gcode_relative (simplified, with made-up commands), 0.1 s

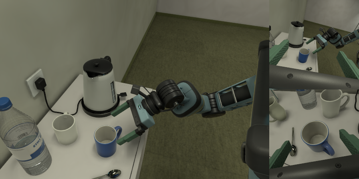R 465 19 128, 56 57 -60, 71 -70 0, 110. L 399 335 339, 25 -96 -13, -96 -26 4, 110. Camera 247 330 625, 36 -67 -65, -85 -52 6

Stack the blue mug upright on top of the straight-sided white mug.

T1 G91 G1 X1.9 Y2.4 Z-4.9
